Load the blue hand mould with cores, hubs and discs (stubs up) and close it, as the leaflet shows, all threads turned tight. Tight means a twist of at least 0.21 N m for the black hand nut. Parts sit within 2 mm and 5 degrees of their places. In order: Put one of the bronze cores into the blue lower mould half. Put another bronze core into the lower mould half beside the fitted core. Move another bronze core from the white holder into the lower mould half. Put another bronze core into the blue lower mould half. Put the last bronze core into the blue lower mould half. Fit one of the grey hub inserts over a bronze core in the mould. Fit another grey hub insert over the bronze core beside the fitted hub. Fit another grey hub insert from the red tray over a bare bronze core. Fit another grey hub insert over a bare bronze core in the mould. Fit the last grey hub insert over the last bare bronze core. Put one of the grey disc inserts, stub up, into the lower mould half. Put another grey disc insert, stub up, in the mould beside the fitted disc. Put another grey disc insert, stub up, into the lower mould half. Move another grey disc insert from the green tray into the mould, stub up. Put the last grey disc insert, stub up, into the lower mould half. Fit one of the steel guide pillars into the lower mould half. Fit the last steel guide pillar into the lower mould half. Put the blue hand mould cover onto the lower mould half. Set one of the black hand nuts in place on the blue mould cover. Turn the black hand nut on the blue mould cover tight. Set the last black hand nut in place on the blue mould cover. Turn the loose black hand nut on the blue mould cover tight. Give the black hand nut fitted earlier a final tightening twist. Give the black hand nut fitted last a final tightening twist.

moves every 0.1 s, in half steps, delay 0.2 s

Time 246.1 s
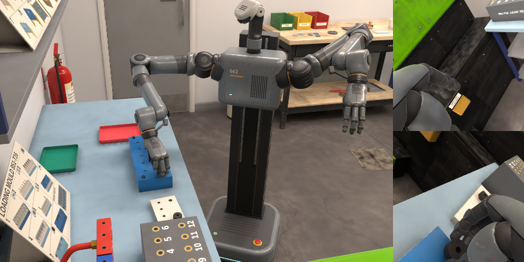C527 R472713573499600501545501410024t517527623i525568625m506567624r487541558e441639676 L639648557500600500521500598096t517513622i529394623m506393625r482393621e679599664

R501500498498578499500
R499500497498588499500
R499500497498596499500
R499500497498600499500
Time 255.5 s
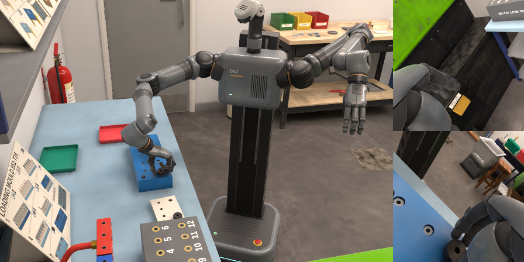C527 R472713572501600500591499541032t516523624i526571624m506571624r487540566e453650645 L639649556500600500521500598096t517513622i529394623m506393625r482393621e678598664

R500500500
Rt500506500i500496500m500496500
R499500502499502502500
R499498502499506502500t500502500i500496500m500496500
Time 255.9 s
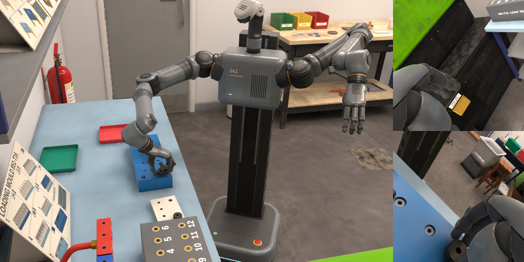C527 R472713573501600500591499541032t516523624i526571624m506571624r487540566e453650645 L639648557500600500522500598096t517513622i529394623m506393625r482393621e678598664

R499498502500506500500t501499499i500496500m500501500
R499500502500508500500t501505499i500499500m500498500
R500500500500516500500t501511498i500498500m500496499r500500498
R500500500500538500500t501514497i500497499m500494498r500500497e481492531
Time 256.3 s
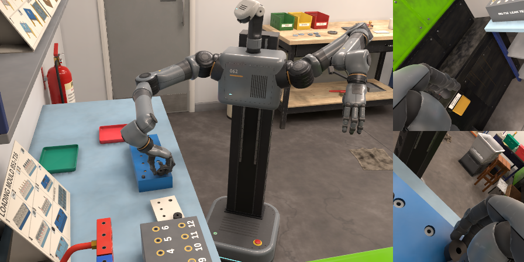C527 R472713573500600500592500538028t516524624i525568625m506569625r487540566e452650646 L639648557500600500522500598096t517513622i529394623m506393625r482393621e678598664

R499500502498570499500t501510498m500495498
R499500502498590499500t501510498i500496499m500495498r500500497
R499500502498598499500t502510498i500495499m500494498r500500497e467470581
R500500500498598499500t502512498i500494499m500493498
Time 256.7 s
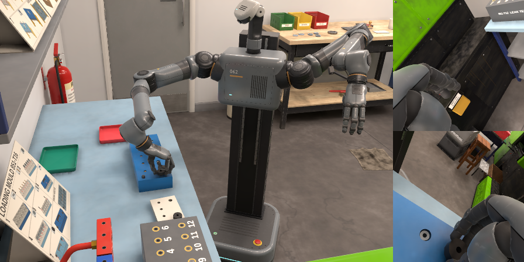C527 R472713573499600500600501508025t516527623i525568625m506568624r487540564e448649653 L639649556500600500522500598096t517513622i529394623m506393625r482393621e679599664

R500500500498596499500t502513497r500500497
R498500499498590499500
R498500499498580499500i499493498r500501497
R498500499498572499500
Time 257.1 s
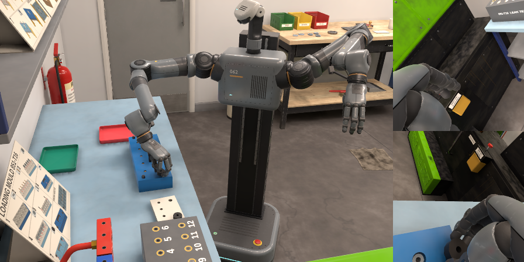C527 R472713573499600501579501439024t516528624i525568625m506568625r487540560e442642670 L639648557500600500522500598096t517513622i529394623m506393625r482393621e679599664

R501500498499558497500
R501500498498538499500t501512497r500501499
R498500499498528499500
R498498499498524499500
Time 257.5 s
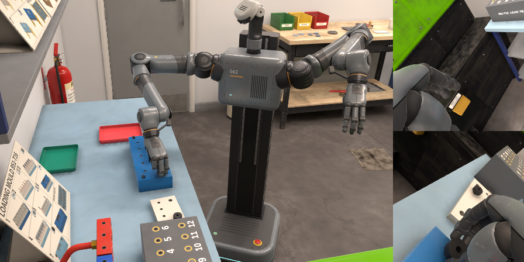C527 R472713573500600501536501407024t516528624i525568624m506568625r487541558e441638678 L639648557500600500522500598096t517513622i529394623m506393625r482393621e679599664

R499498497498524499500
R499498497500524500500
R498498499500524500500
R498500499500524500500
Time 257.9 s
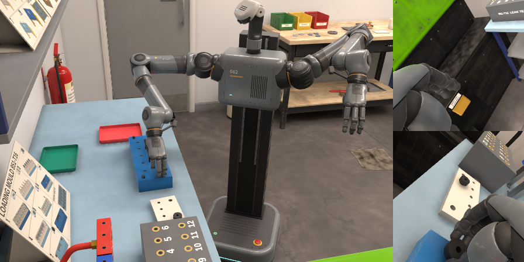C527 R472713573500600500517500402024t516527624i525568624m506568625r487542557e441639679 L639648557500600500522500598096t517513622i529394623m506393625r482393621e679599664

R498500499500536500500
R498500499500564500500
R499500497500588500500
R499500497497598501500
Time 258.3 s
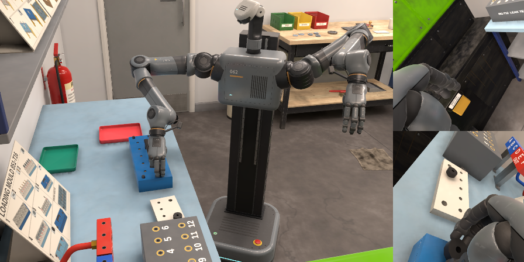C527 R472713573500600501495501400024t516527624i525568624m506568625r487542557e441642679 L639648557500600500522500598096t517513622i529394623m506393625r482393621e679599664

R498500499497600501500
R498500499500600500500e526552426
R498500499500582500500
R498500499499544502500
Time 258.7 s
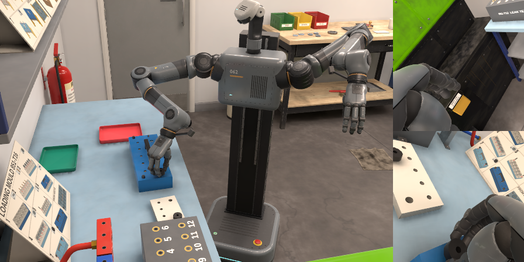C527 R472713573500600500432500427024t516527624i525568624m506567625r487542557e444654670 L639648557500600500521500598096t517513622i529394623m506393625r482393621e679599664

hold
hold
hold
R497500501502496501500t501508498i500497499m500496498
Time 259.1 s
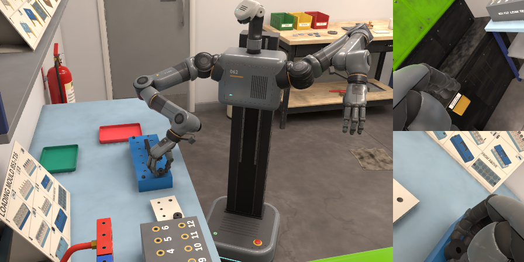C527 R472713572500600499409499458024t516527624i525567624m506567625r487542557e447659661 L639649557500600500521500598096t517513622i529394623m506393625r482393621e679599664

R497500501502494501500t500501500i500499500m500499500
R497500501500488500500t500499500i500501500m500501500
R497500501501478498500t500499500i500502500m500502500
R499500502503448499500t500499500i500503500m500503500
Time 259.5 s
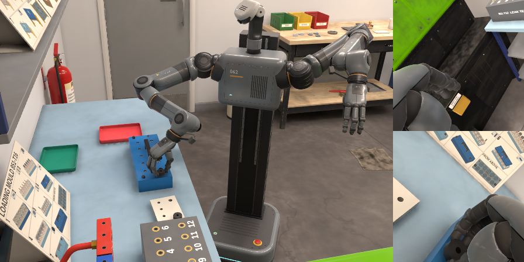C527 R472713572499600500410499457025t516526624i525567624m506567624r487542557e447659661 L639649556500600500521500598096t517513622i529394623m506393625r482393621e679599664

R499502502502416501500t499499500i500503500m500503500
R499502502500400500500i500501500e475438570
R501500503501396498500t499499499
R501500503501398498500i500499500
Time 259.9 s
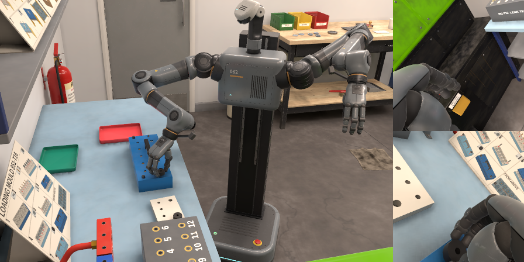C527 R472713572499600500432500427031t516523624i526570624m506570625r487542557e444654670 L639649556500600500522500598096t517513622i529394623m506393625r482393621e679599664

R501500503501402498500t500499500r500499502
R500498500500414500500t501499500r500499504e496452505
R498498499498424499500r500499503
R497498501500430500500
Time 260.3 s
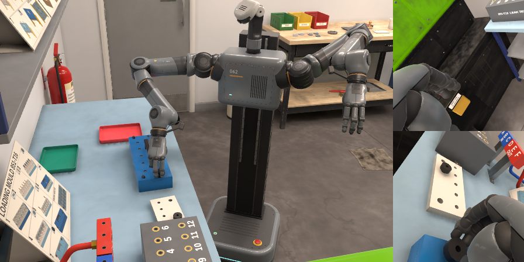C527 R472713573499600501501501400032t515522623i526570624m506571625r487542557e441642679 L639648557500600500522500598096t517513622i529394623m506393625r482393621e679599664

R497498501500432500500
R500500500501432498500
R501500498501428498500
R502500501502416501500
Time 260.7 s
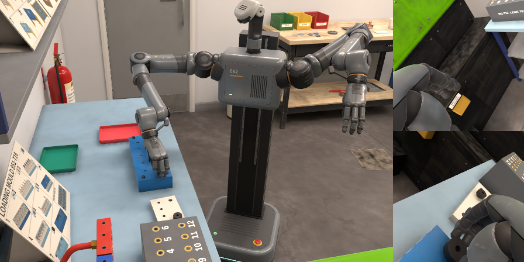C527 R472713573499600500553501415033t516522623i526571625m506571625r487541560e441637676 L639648557500600500521500598096t517513622i529394623m506393625r482393621e678599664

R502500501502404501500
R502500501500400500500
R500500500502400501500
R500500500502400501500r500500502
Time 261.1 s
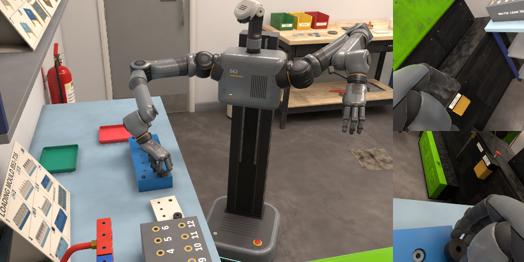C527 R472713573499600500593501463033t516522623i526570625m506571625r487541560e443644664 L639648557500600500522500598096t517513622i529394623m506393625r482393621e678599664

R501500498501410503500t500501500i500501500r500499504
R500500500501446503500r500499505
R497500501501482503500r500500504
hold
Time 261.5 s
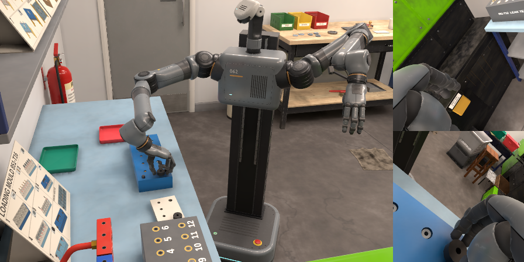C527 R472713573501600499594499534032t516522623i526570624m506571625r487541562e451650647 L639648556500600500521500598096t517513622i529394623m506393625r482393621e678599664

hold
Rr500500501
Rt501500500
R501500498
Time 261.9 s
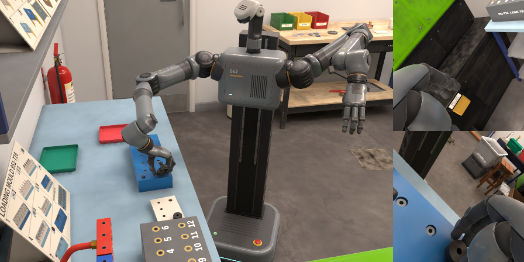C527 R472713573500600500591500542032t516522623i526571624m506571625r487540566e452650645 L639648557500600500521500598096t517513622i529394623m506393625r482393621e679599664

hold
hold
Rm500499500
R500500500500502500500t500505500i500496500m500495500
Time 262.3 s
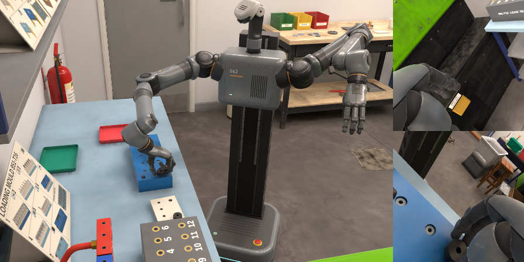C527 R472713573500600500591500542032t517522623i526571624m506571625r487540567e453650645 L639648557500600500522500598096t517513622i529394623m506393625r482393621e679599664

R499500502501504498500
R499500502501506498500i500496500m500495500
R499500502500508500500t500499500i500495500m500500499
R500500500500512500500t500503499i500499500m500498499
R500500500500522500500t501508498i500498499m500496498r500500498e489492517
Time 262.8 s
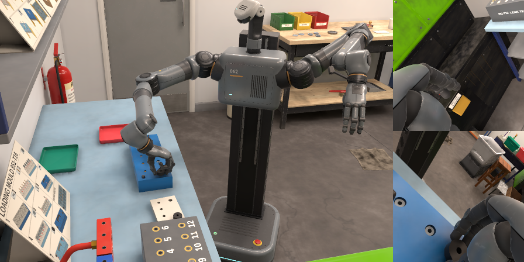C527 R472713573501600500592499539026t517525624i525568625m506568625r487540567e452650646 L639648557500600500522500598096t517513622i529394623m506393625r482393621e679599664

R498500499500554500500t501512497i500497498m500494498r500500497
R500500500500584500500t501509498i500497499m500495499
R499498502498596499500i500495499r500500497e463476586
R499498502498594499500t501510498m500494498r500500497
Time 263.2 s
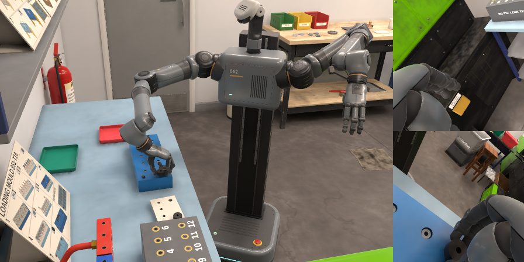C527 R472713573500600501599500517025t517526623i525568624m506567624r487540565e449649651 L639649556500600500521500598096t517513622i529394623m506393625r482393621e679599664

R500498500499570497500t501511498i499494499m500493498
R500498500498544499500i499493499r500500497
R500498500498534499500
R500500500498532499500t502507498i500496499m500495498r500500497
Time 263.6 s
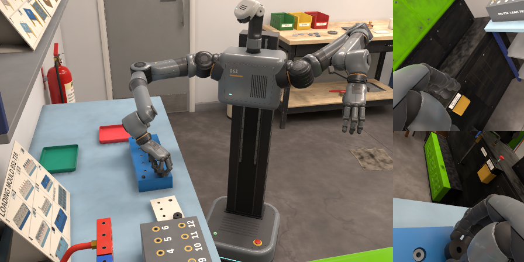C527 R472713573500600501589500454024t516527623i525568624m506568625r487540562e443644666 L639648557500600500522500598096t517513622i529394623m506393625r482393621e679599664

R498500499500530500500t502508498r500501497
R498500499500530500500e496480516
R498500499500542500500
R497500501500558500500r500501499
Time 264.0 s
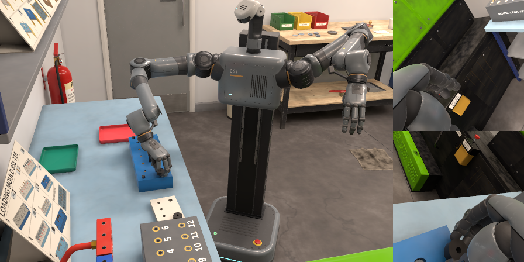C527 R472713573501600500575500434024t517526623i525568625m506567625r487541558e442641672 L639648557500600500522500598096t517513622i529394623m506393625r482393621e679598664

R497500501500566500500
R500500500500570500500t500509498i500494499r500501499
R500500500500572500500t500510498m500494499r500501500e499522519 Le500500500
R500500500498576499500t500511497i499493498m500494498
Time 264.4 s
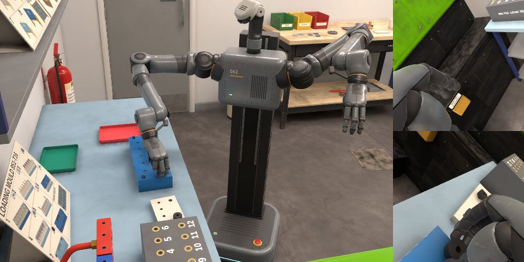C527 R472713573500600501543501410024t518527623i525568625m506567624r487542557e441637677 L639648557500600500521500598096t517513622i529394623m506393625r482393621e679599664

R500500500498586499500
R498500499500594500500
R499500497500598500500
R498500499497600501500e517552440
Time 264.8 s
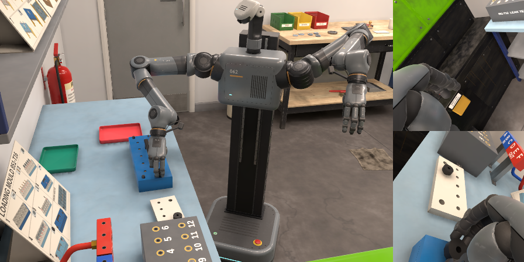C527 R472713573501600501485501401024t517527623i525568624m506567625r486543556e441643679 L639648557500600500521500598096t517513622i529394623m506393625r482393621e679599664

R498500499499600502500
R498500499500590500500
R497498501500554500500
hold
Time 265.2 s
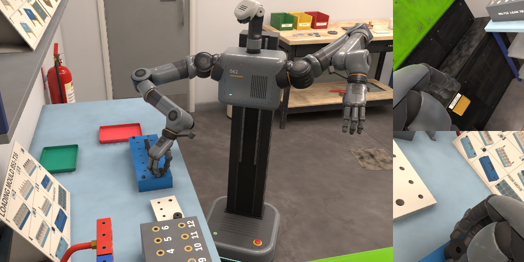C527 R472713572501600500421500438024t517526623i525567624m506567624r486543556e445655667 L639648557500600500522500598096t517513622i529394623m506393625r482393621e679599664

Rt501508498i500497499m500496499
Rt501510498i500496499
Rt501507498i500497499m500497499
R499500502502496501500t500502500i500499500m500499500
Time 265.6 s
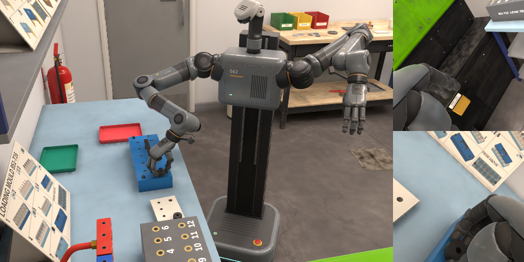C527 R472713572501600500409500459024t517526623i525567624m506567624r486543556e447659661 L639649556500600500521500598096t517513622i529394623m506393625r482393621e679599664

R499500502502494501500t500499500i500501500m500501500
R499500502500488500500t500499500i500501500m500502500
R499500502500476500500t500498500i500502500m500502500
R500500500500444500500m500502500e479466543
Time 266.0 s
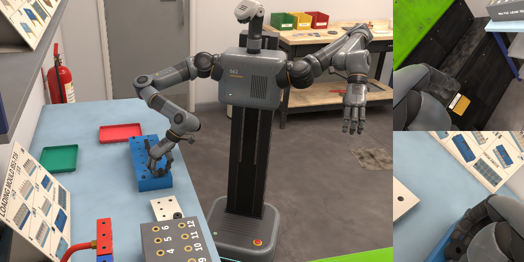C527 R472713572500600500410500457026t517525623i525568624m506567625r486543556e447659661 L639648556500600500522500598096t517513622i529394623m506393625r482393621e679599664

R500500500500414500500
R499500502500402500500
R499498502500400500500
R499498502501400498500m500501500r500498504
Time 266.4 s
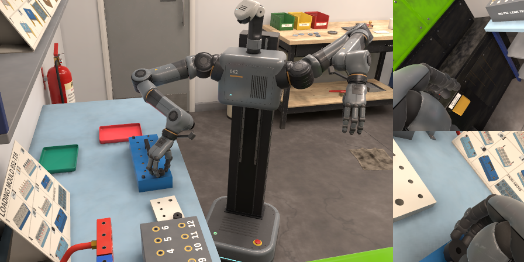C527 R472714572500600501434500425030t517523623i526570624m506569625r486543556e443652670 L639649556500600500522500598096t517513622i529394623m506393625r482393621e679599664

R499498502499402497500i500501500r500499505e494440521
R500498500498414499500m500501500r500499505
R496498499498428499500
R498500499501434498500r500499501
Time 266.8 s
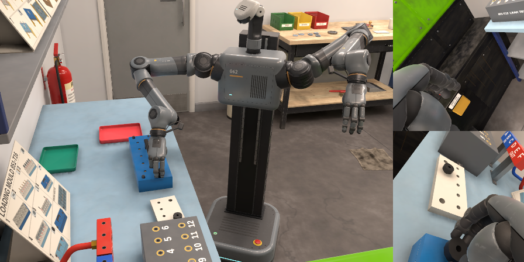C527 R472714573500600501503501400031t517523623i526570624m506570625r487541560e441641679 L639648557500600500522500598096t517513622i529394623m506393625r482393621e679599664

R498498499500434500500
R500498500500430500500i500499500
R502498501500426500500
R502500501500414500500
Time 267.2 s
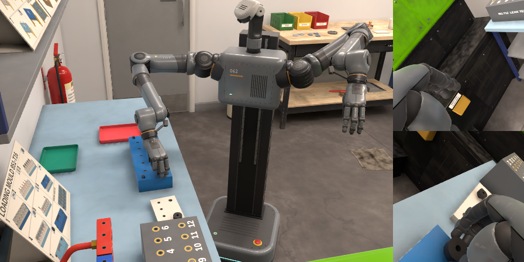C527 R472714573500600500554500416032t517523623i526571624m506571625r487541562e441636675 L639648557500600500521500598096t517513622i529394623m506393625r482393621e678598664

R502500501502404501500
R501500498502400501500
R500500500502400501500r500500501
R500502500502400501500r500500502
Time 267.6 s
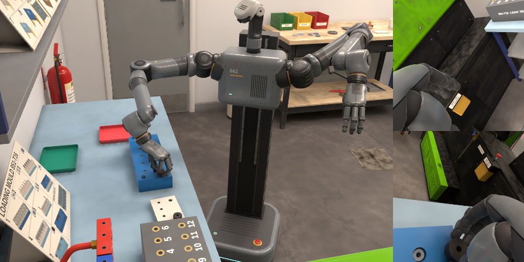C527 R472713573500600500593500464032t517523623i526571624m506571625r487541562e444644664 L639648557500600500522500598096t517513622i529394623m506393625r482393621e678598664

R500500500501412503500r500500503
R500500500501450503500i500501500r500500503
hold
hold
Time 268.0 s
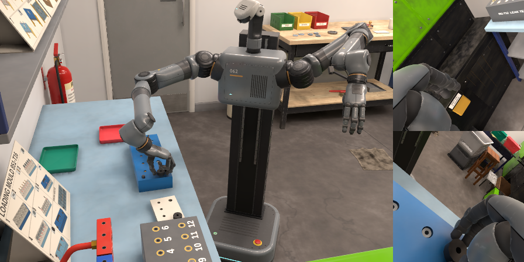C527 R472713573501600500594499535031t517523623i526570624m506571625r487541564e452649647 L639648556500600500521500598096t517513622i529394623m506393625r482393621e678598664

Rr500500501
hold
Ri500499500m500499500
Rt500504500i500496500m500495500
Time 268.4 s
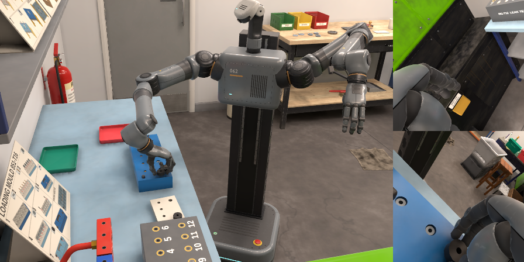C527 R472713573501600500591499541032t517523623i526571624m506571625r487541566e453650645 L639648557500600500521500598096t517513622i529394623m506393625r482393621e678598664

R499500502500504500500
R499500502500506500500t500504500i500496500m500495500e495492509
R499500502500506500500t500499500i500495500m500499500
R500498500500510500500i500498500
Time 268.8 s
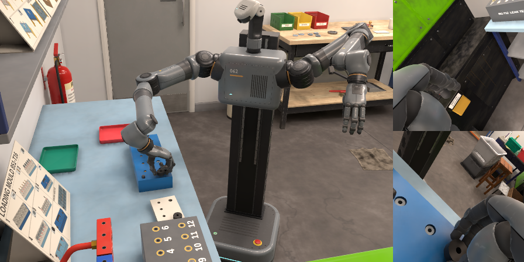C527 R472713573500600500592500540027t517525623i525569625m506568625r487541566e452650645 L639648557500600500522500598096t517513622i529394623m506393625r482393621e678598664

R500500500500518500500t501505499m500497498
R498500499500544500500t501511498i500498499m500495498r500500497
R498500499498576499500i500497499
R499500502498594499500i500496499m500495499r500500497e461476584
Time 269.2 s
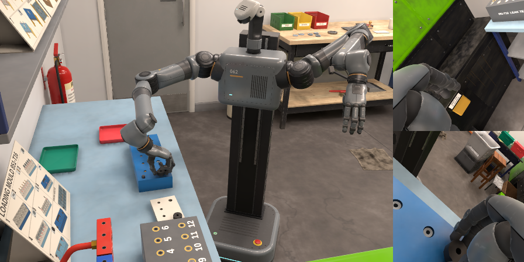C527 R472713573500600500595500532027t517524623i525567625m506567625r487541566e451649647 L639648557500600500522500598096t517513622i529394623m506393625r482393621e679599664

R499498502498598499500t501510498i500494499m500494498r500500497
R500500500498596499500t501511497m500492497r500500497
R498500499498596499500t501512497i499493498
R498500499498588499500r500500497
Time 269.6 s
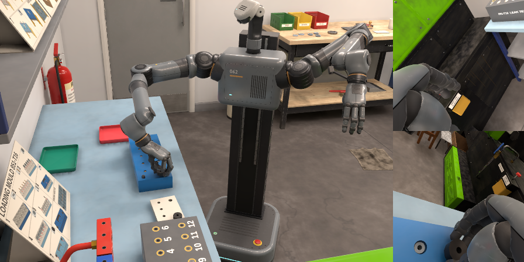C527 R472713573500600500595501468025t517526623i525568625m506567625r487541563e444644663 L639648557500600500522500598096t517513622i529394623m506393625r482393621e679599664

R498500499498576499500
R498500499498570499500r500501497
R500500500498570499500e497510529 Le500500500
R500500500498572499500
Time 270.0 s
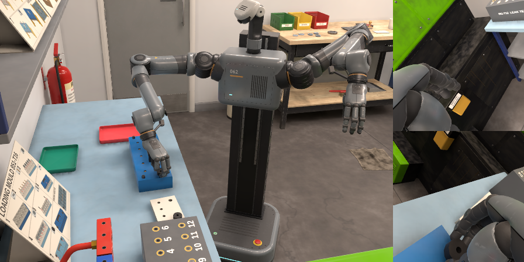C527 R472714573500600501555501417024t517527623i525567625m506567625r487541559e441638675 L639648557500600500521500598096t517513622i529394623m506393625r482393621e679599664

R500500500498574499500r500501499
R500500500500584500500
R498500499500594500500
R498500499498598499500
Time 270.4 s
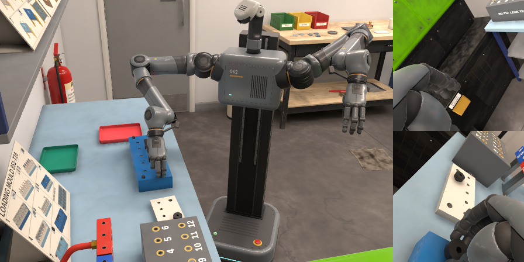C527 R472713573500600500504500400024t517527623i525567624m506567625r487542557e441642679 L639648557500600500521500598096t517513622i529394623m506393625r482393621e679599664

R498500499498600499500
R498500499500600500500
R498500499500592500500
R500498500501558503500
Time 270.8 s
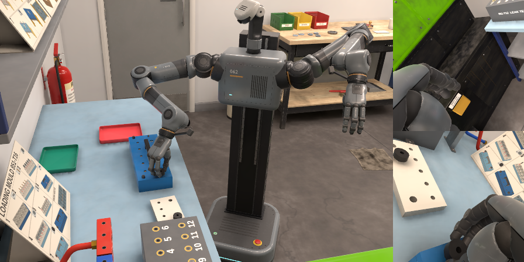C527 R472713572501600500436500423024t517527623i525567624m506567624r486542557e443654672 L639648557500600500522500598096t517513622i529394623m506393625r482393621e679599664

R499498502501520503500
hold
hold
R499500502500498500500t500506499i500497499m500497499
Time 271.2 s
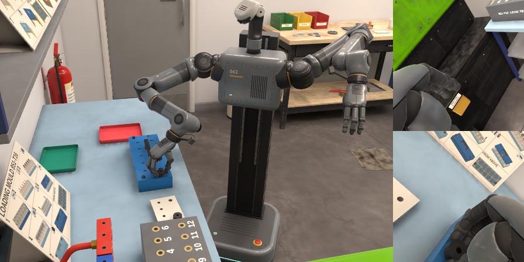C527 R472713572500600500409500458024t516526623i525567624m506566624r486542557e448661662 L639649556500600500522500598096t517513622i529394623m506393625r482393621e679599664

R499500502500494500500t499500500i500499500m500499500
R499498502500488500500t500499500i500501500m500501500
R499500502500478500500t500498500i500502500m500502500
R499500502500448500500t500498500i500502500m500503500e480468540
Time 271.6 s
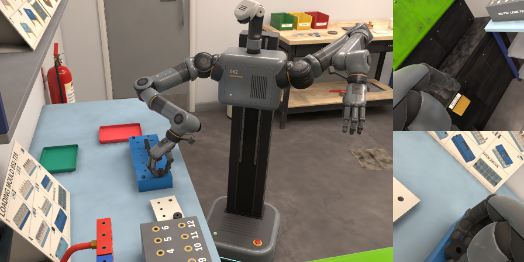C527 R472713572500600500410500457025t517526623i525567624m506567625r486542557e448661662 L639648556500600500522500598096t517513622i529394623m506393625r482393621e679599664

R500500500502418501500i500502500
R499500502502402501500i500501500
R499500502500400500500e481438561
R501498503498402499500m500501500r500499504
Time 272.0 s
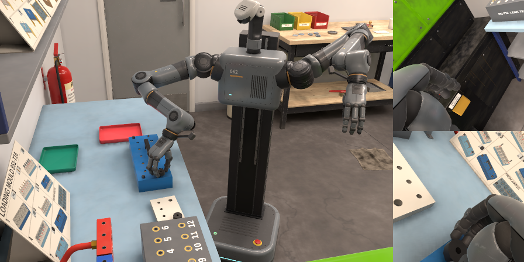C527 R472714572500600501432500426030t517523623i526570625m506570625r486542557e444655670 L639648556500600500522500598096t517513622i529394623m506393625r482393621e679599664

R500498500499404497500i500501500r500499505
R498498499501414498500r500499505e496448505
R498496499500424500500r500499504
R498498499500430500500r500499504
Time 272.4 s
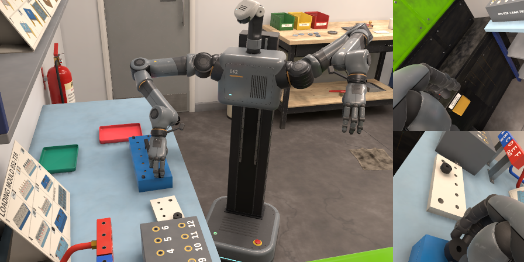C527 R472714573500600501500501400031t517523623i526571625m506571625r487542560e441643679 L639648557500600500522500598096t517513622i529394623m506393625r482393621e679599664

R498500499500432500500
R500500500500430500500r500500502
R500498500500424500500
R502500501500412500500r500500501
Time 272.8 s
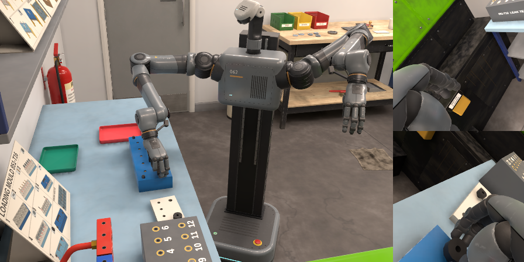C527 R472714573499600501553501415032t517523623i526571625m506571625r487540565e441638676 L639648557500600500521500598096t517513622i529394623m506393625r482393621e679599664

R502500501502404501500
R500500500502400501500
R501500498502400501500
R502502501502400501500
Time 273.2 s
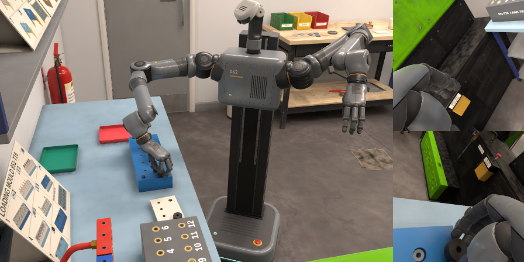C527 R472714573500600499593500464032t517523623i526571625m506571625r487540566e443644664 L639648557500600500522500598096t517513622i529394623m506393625r482393621e679599664

R500500500501412503500
R500500500503450503500
R499500502503484503500
hold
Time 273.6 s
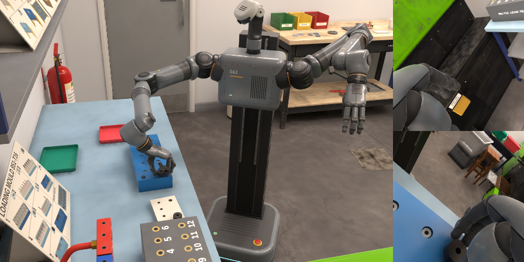C527 R472713573501600499594499535032t517523623i526571625m506571625r487540566e451650647 L639648556500600500521500598096t517513622i529394623m506393625r482393621e679599664

hold
hold
R499500497500502500500t500501500i500499500m500498500
R499500497500506500500t500505500i500495500m500495500
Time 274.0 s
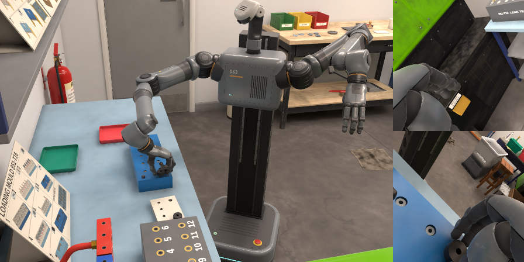C527 R472713573500600500591500542032t517523623i526571625m506571625r487540566e452651645 L639648557500600500521500598096t517513622i529394623m506393625r482393621e679599664

R500500500500506500500m500495500
R499500502500506500500t500504500i500495500m500494500
R499500502500512500500t501502499i500499499m500498499
R497500501500524500500t501508498i500497499m500497498r500500499e488494519
